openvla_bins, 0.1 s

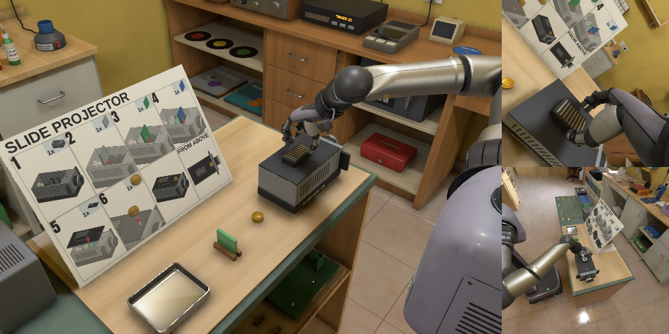R 110 -49 947, 0 79 61, -76 -40 51, 45, tips 13 11 104, 20 68 105, 5 69 105, -8 34 55. Base. Camera 1483, 0 -79 -62

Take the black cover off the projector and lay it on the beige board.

128 130 130 128 128 128 143 128 128 128 128 128 128 128 128 128 128 128 128 128 128 128
